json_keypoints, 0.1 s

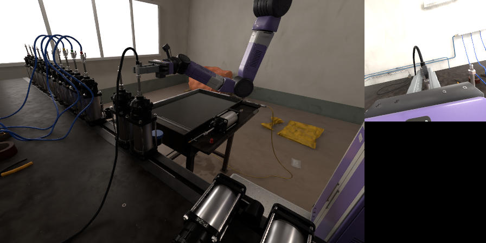R 592 537 401, 0 100 0, 100 0 0, 20. Camera 32 948 527, 56 -70 -45, -77 -64 4
{"arm": {"points": [592.1, 417.4, 401.5, 572.0, 537.3, 401.4, 611.7, 537.4, 401.3]}}

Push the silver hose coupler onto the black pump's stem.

{"arm": {"points": [592.0, 417.3, 397.0, 581.8, 537.3, 397.0, 601.8, 537.3, 396.9]}}
